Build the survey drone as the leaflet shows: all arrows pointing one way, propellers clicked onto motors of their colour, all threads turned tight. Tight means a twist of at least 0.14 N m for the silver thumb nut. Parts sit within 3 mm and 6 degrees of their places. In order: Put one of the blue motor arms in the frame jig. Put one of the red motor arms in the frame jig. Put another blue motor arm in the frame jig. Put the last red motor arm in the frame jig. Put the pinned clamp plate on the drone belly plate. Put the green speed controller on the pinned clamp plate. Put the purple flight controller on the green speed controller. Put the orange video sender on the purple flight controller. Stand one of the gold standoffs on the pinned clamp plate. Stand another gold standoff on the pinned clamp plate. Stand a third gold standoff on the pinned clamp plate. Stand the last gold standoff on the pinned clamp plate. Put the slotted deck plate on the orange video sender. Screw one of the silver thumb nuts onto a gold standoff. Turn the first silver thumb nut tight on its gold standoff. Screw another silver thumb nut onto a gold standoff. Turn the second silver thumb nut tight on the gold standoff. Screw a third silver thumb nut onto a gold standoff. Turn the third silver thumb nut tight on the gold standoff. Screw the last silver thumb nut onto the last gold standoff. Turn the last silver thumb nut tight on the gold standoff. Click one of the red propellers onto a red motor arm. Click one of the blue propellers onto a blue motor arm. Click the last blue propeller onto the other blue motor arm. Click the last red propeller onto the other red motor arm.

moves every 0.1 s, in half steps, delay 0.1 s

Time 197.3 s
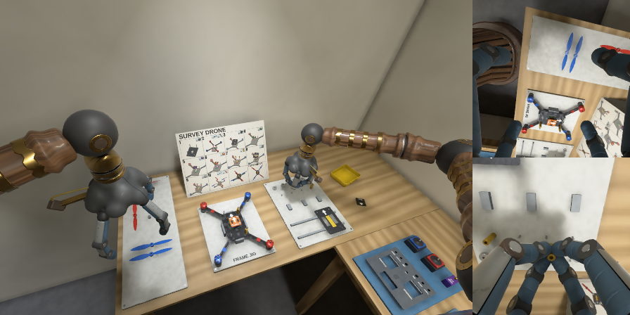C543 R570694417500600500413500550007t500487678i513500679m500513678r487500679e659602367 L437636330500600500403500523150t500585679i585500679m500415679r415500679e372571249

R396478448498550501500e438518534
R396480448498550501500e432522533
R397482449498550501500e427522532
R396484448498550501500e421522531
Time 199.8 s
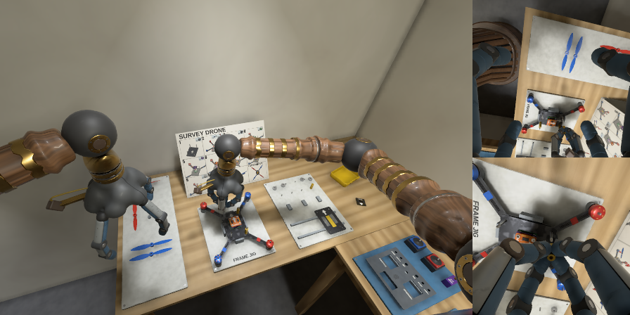C543 R496685382498600499517501599007t500487678i513500678m500513678r487499679e602616382 L437636330500600500403500523150t500585679i585500679m500415679r415500679e372571249

hold
R502504499
R503514500498500497500
R503520500e486502501
R502522499500500497500
R503520498
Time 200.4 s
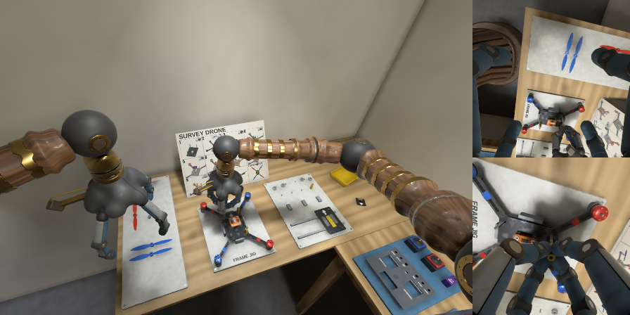C543 R496688382500600498517502598007t500487678i513500678m500513678r487499679e600617382 L437636330500600500403500523150t500585679i585500679m500415679r415500679e372571249

R503516498500500500500
R504520499
R504528499
R502532499
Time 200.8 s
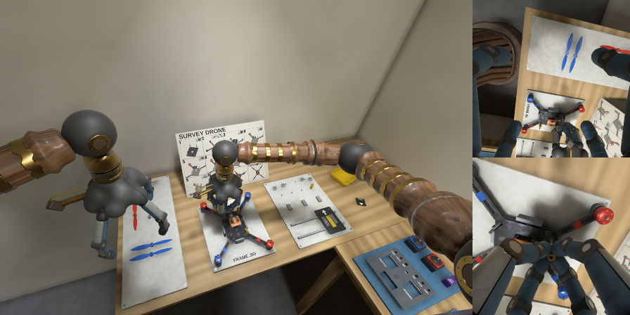C543 R496693382501600498517502598007t500487678i513500678m500513678r487499679e600620380 L437636330500600500403500523150t500585679i585500679m500415679r415500679e372571249

R502532499
R503526498e496510495
R503514498e496502498
R502504499e497500500
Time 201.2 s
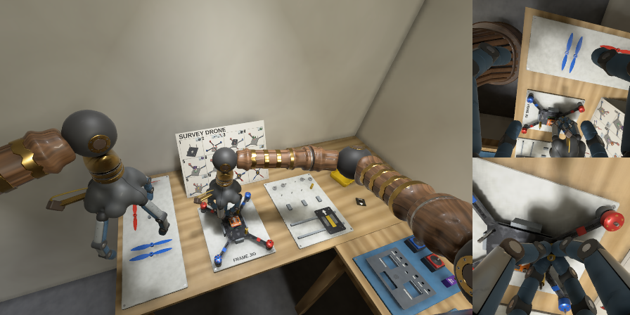C543 R496700382501600498517502598007t500487678i513500678m500513678r487499679e599622379 L437636330500600500403500523150t500585679i585500679m500415679r415500679e372571249

R502502499
hold
hold
Rt500504497i494500497m500495497r507500496
Rt500501499i498500499m500498499r502500499
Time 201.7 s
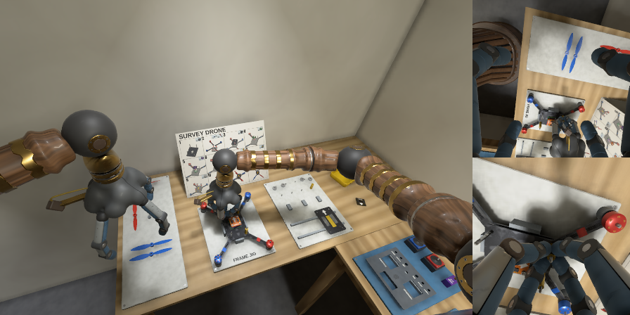C543 R496700382501600498517502598007t500487678i513500678m500513678r487499679e599622379 L437636330500600500403500523150t500585679i585500679m500415679r415500679e372571249

Rt500499500i501500500m500501500r499500500
Rt500499500i501500500m500501500r499500500
Rt500498500i502500500m500502500r498500500
Rt500497500i503500500m500502500r498500500
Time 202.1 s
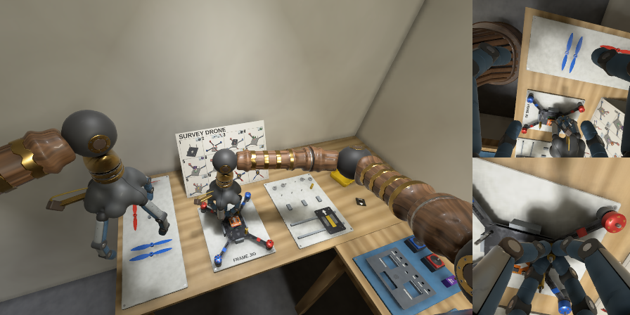C543 R496700382501600498517502598010t500485678i515500679m500515678r485499679e599622379 L437636330500600500403500523150t500585679i585500679m500415679r415500679e372571249

Rt500494500i506500500m500506500r493500500
hold
hold
Rt500498501i503500501
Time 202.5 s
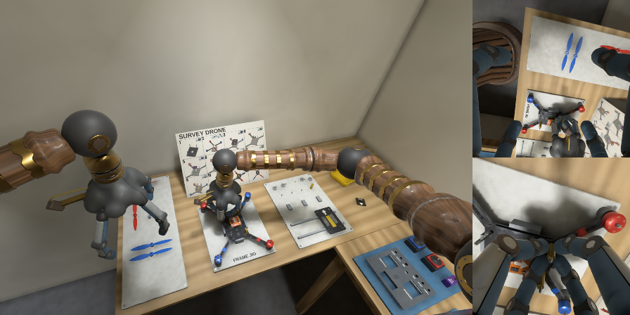C543 R496700382501600498517502598020t500480678i520500678m500520678r480499679e599622379 L437636330500600500403500523150t500585679i585500679m500415679r415500679e372571249

R504496499t500498501m500502501r498501500
R507484500
R511466502t500499500i502500500
R528448511500496500500i501500500m500501500
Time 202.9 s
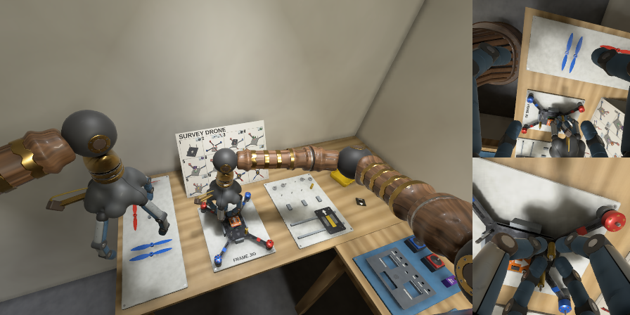C543 R496698382500600498517502599024t500478679i522500679m500522679r477500679e601621380 L437636330500600500403500523150t500585679i585500679m500415679r415500679e372571249

R551436522500492500500e543464510
R577446533500490500500e568464507
R596462541500488500500e582472499
R604478545500486500500e590480490
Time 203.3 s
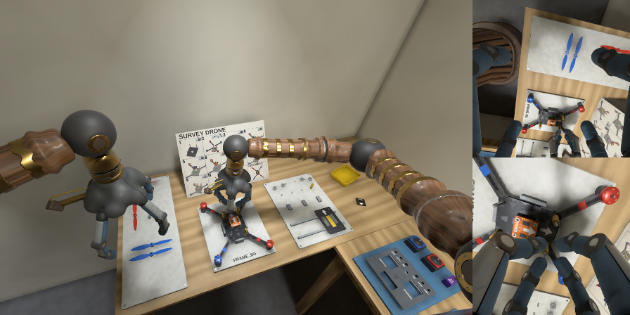C543 R509686388500600499511501599025t500478679i522500679m500522679r477500679e616614381 L437636330500600500403500523150t500585679i585500679m500415679r415500679e372571249

R606488545500486500500e588484484
R606498545499486498500e584488479
R605502547499486498500e582488476
R605506547500486500500e580488473
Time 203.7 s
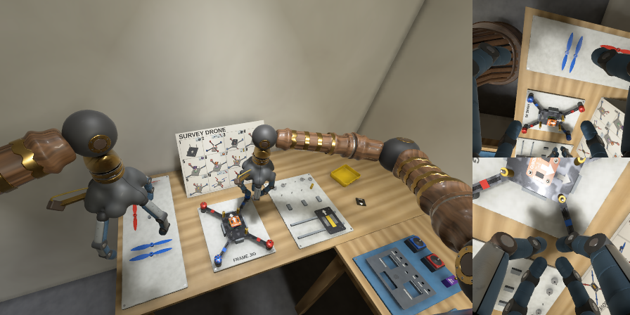C543 R532684399500600499500501600025t500478679i522500679m500522679r477500679e636611376 L437636330500600500403500523150t500585679i585500679m500415679r415500679e372571249

R605510547500486500500e574492469
R606512545502486499500e569490469
R606514545502486499500e562490469
R604516545502486499500e556492468
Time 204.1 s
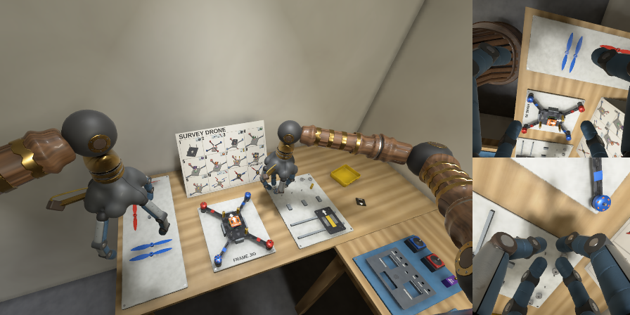C543 R555687409500600499489501599025t500478679i522500679m500522679r477500679e653609368 L437636330500600500403500523150t500585679i585500679m500415679r415500679e372571249

R604518545500488500500e553492468
R602520546500488500500
R602520546502486499500
R601520545502486499500e534494475
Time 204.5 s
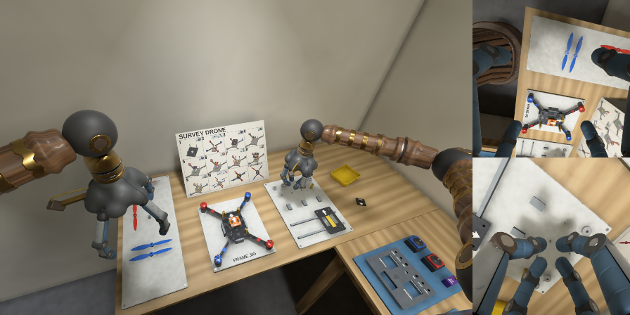C543 R578691420500600499478501598025t500478679i522500679m500522679r477500679e665608361 L437636330500600500403500523150t500585679i585500679m500415679r415500679e372571249

R597522540502488499500e529492478
R584520535502490499500
R566516528502490499500
R544508519
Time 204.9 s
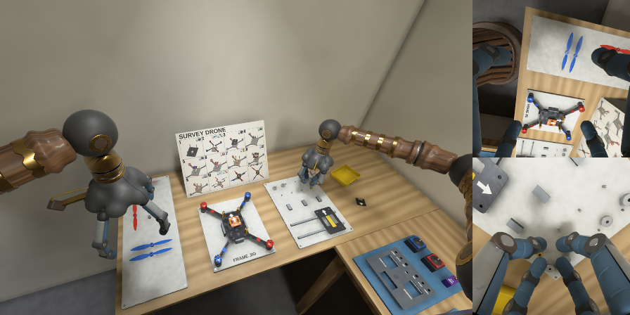C543 R598696429500600499469501595025t500478679i522500679m500522679r477500679e671607356 L437636330500600500403500523150t500585679i585500679m500415679r415500679e372571249

R526504511502498499500
R512500503502498499500
hold
hold
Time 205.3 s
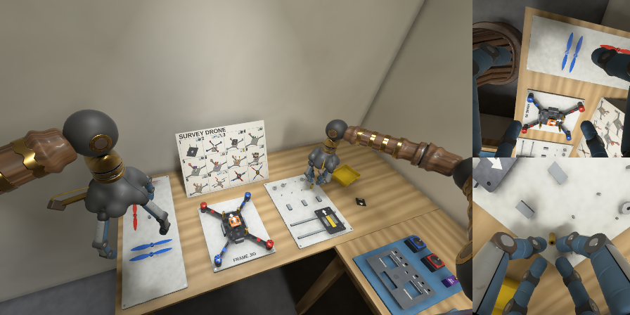C543 R603698431500600500467500594025t500478679i522500679m500522679r477500679e672608355 L437636330500600500403500523150t500585679i585500679m500415679r415500679e372571249

hold
hold
hold
R498500497
hold
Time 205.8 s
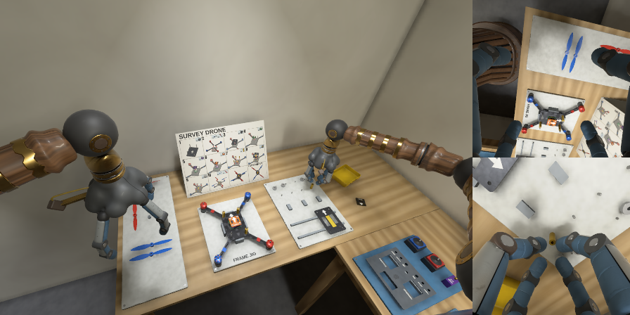C543 R603698431500600500467500594025t500478679i522500679m500522679r477500679e672608355 L437636330500600500403500523150t500585679i585500679m500415679r415500679e372571249

hold
hold
R499510498
R499526498
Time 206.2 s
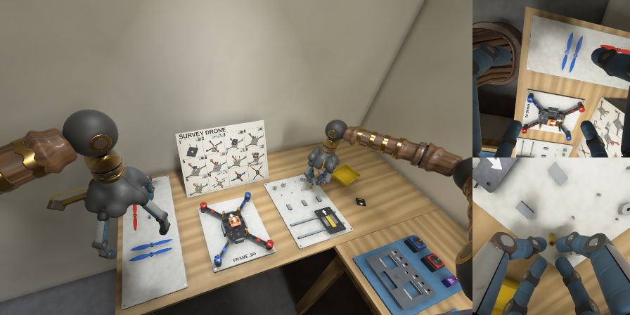C543 R603699431500600500467500594025t500478679i522500679m500522679r477500679e671608355 L437636330500600500403500523150t500585679i585500679m500415679r415500679e372571249

R499538498e490516503
R500540497
R500530497
R500518497
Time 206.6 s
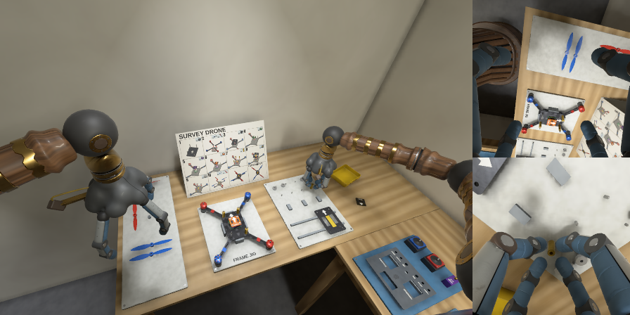C543 R603707431500600500467500594025t500478679i522500679m500522679r477500679e670612355 L437636330500600500403500523150t500585679i585500679m500415679r415500679e372571249

hold
R499500498
Rt500503500i497500500m500497500r503500500
Rt500505500i495500500m500495500r505500500
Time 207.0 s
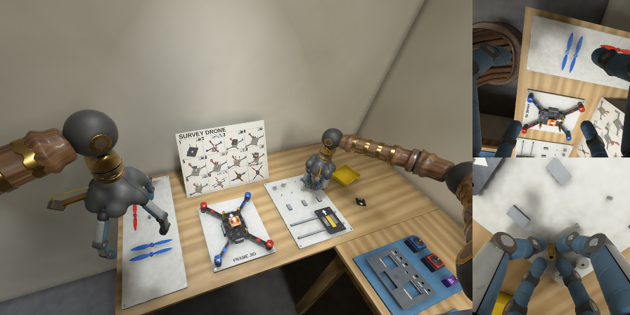C543 R603708431500600500467500594025t500478679i522500679m500522679r477500679e670613355 L437636330500600500403500523150t500585679i585500679m500415679r415500679e372571249

Rt500505500i494500500r505500500
Rt500505500i494500500m500495500r506500500
Rt500505500i494500500m500495500r506500500
Rt500505500i494500500m500495500r506500500
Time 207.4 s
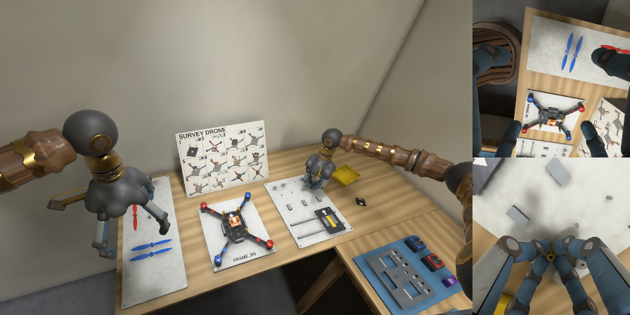C543 R603708431500600500467500594013t500484679i516500679m500516679r484500679e670613355 L437636330500600500403500523150t500585679i585500679m500415679r415500679e372571249

Rt500506500i494500500m500494500r506500500
Rt500502499i497500498m500498499r503500498
R500500497t500504497i493500495m500493496r508500495
Rt500507495i489500493m500490493r511500493
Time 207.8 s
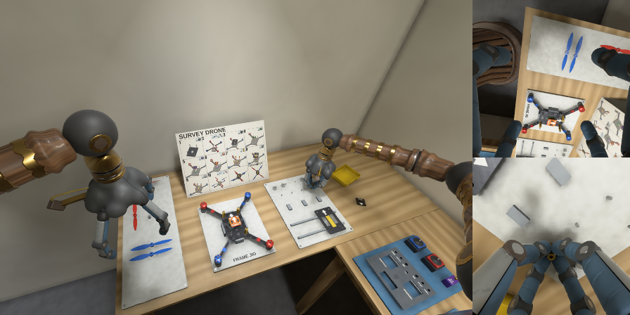C543 R603708431500600500467500594009t500486680i514500680m500515680r486500680e670613355 L437636330500600500403500523150t500585679i585500679m500415679r415500679e372571249

Ri490500494
Rm500491495r510500495
Rt500506497
hold
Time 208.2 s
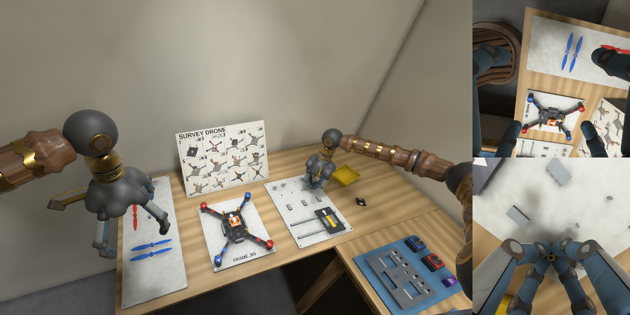C543 R603708431500600500467500594008t500487679i513500679m500514679r486500679e670613355 L437636330500600500403500523150t500585679i585500679m500415679r415500679e372571249

hold
R500482497
R496464495
R478454481500496500500
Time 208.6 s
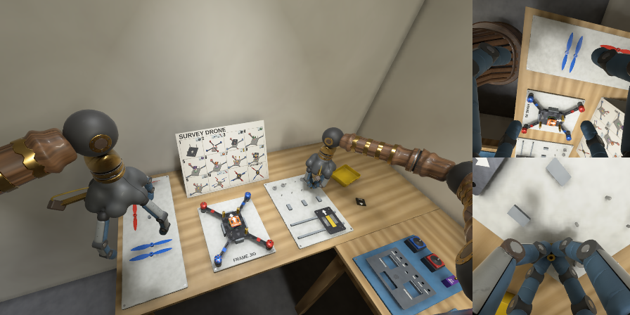C543 R602705431500600500467500594008t500487679i513500679m500514679r486500679e670611355 L437636330500600500403500523150t500585679i585500679m500415679r415500679e372571249

R455454466500494500500e497476512
R432458449500490500500e490478517
R414466435500488500500e480492520
R406472431500486500500e471502524
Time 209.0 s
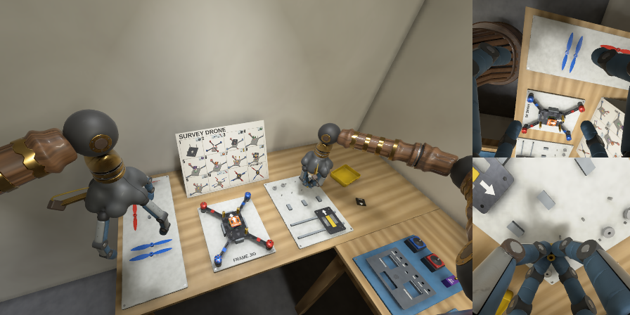C543 R588696421500600501460500592008t500487679i513500679m500514679r486500679e669607357 L437636330500600500403500523150t500585679i585500679m500415679r415500679e372571249

R405476429497486500500e466498531
R406480428497486500500e458500534
R406482431498486501500e454504535
R406484431498486501500e445510536
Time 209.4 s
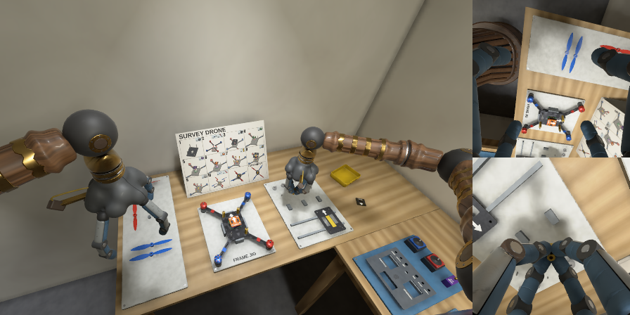C543 R567691405501600500451500587008t500487679i513500679m500514679r486500679e661607363 L437636330500600500403500523150t500585679i585500679m500415679r415500679e372571249

R406486428499486498500e439510538
R406486428499484498500e433506540
R405488429498484501500e427506539
R405488429498486501500e420512537
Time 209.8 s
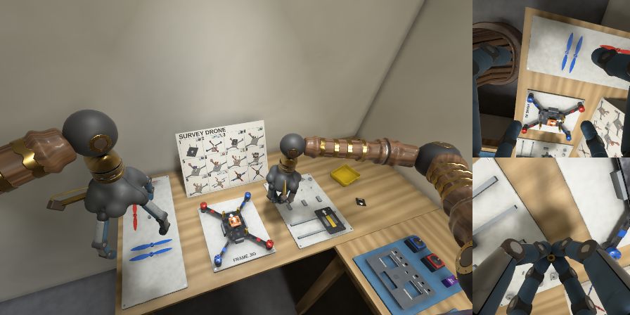C543 R546689390502600500441501581008t500487679i513500679m500514679r486500679e647608372 L437636330500600500403500523150t500585679i585500679m500415679r415500679e372571249

R406488428498486501500e415508536
R406490428498486501500
R407490429498486501500
R407490429500486500500e399510525
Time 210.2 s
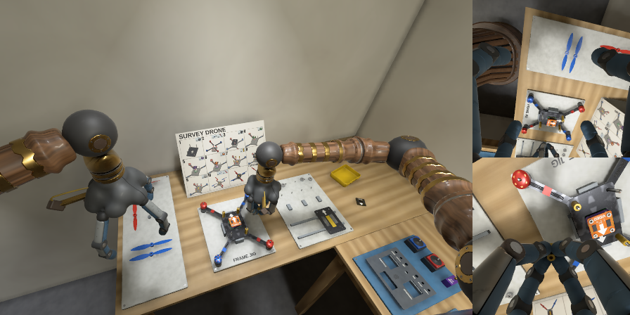C543 R525686374502600499433502574008t500487679i513500679m500514679r486500679e627611379 L437636330500600500403500523150t500585679i585500679m500415679r415500679e372571249

R411490431500486500500e397504522
R422492439498488501500e409504515
R439494451498490501500
R459494468
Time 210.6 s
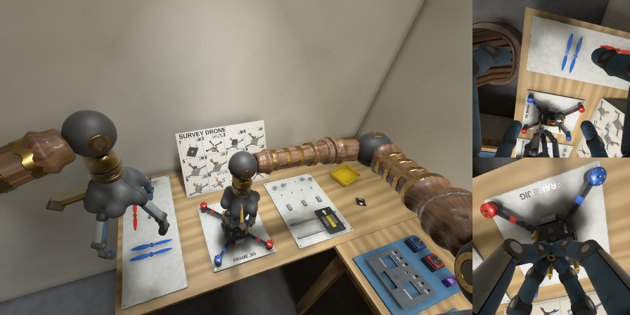C543 R507685361503600499426502567008t500487679i513500679m500514679r486500679e607611383 L437636330500600500403500523150t500585679i585500679m500415679r415500679e372571249

R477496480498496501500
R492498489
Rt500506496i491499495r510500494
hold
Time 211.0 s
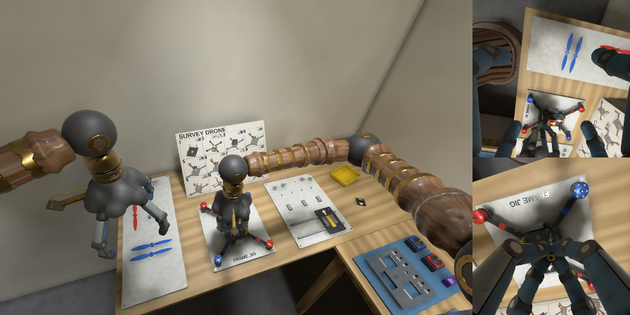C543 R503684358503600499425503566008t500487679i513500679m500514679r486500679e603612383 L437636330500600500403500523150t500585679i585500679m500415679r415500679e372571249

hold
hold
hold
R506500501
hold
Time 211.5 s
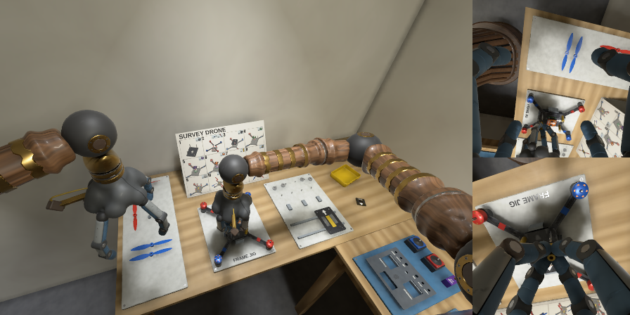C543 R503685358502600499425503566008t500487678i513500679m500514679r486500679e603612383 L437636330500600500403500523150t500585679i585500679m500415679r415500679e372571249

hold
hold
R503508498502500503500
R504520499504500505500
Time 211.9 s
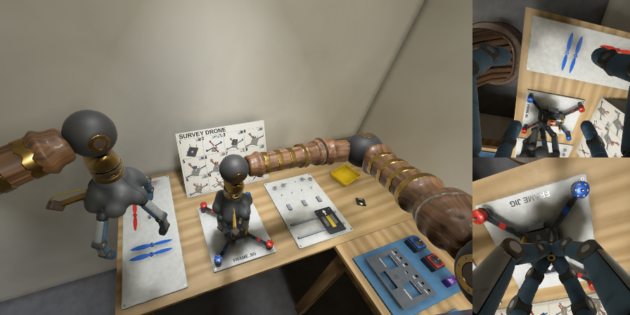C543 R504685359502600499425502566008t500487678i513500679m500514679r486500679e604613383 L437636330500600500403500523150t500585679i585500679m500415679r415500679e372571249

R506522498
R504520499501500502500
R502518499
R502518499e499504498
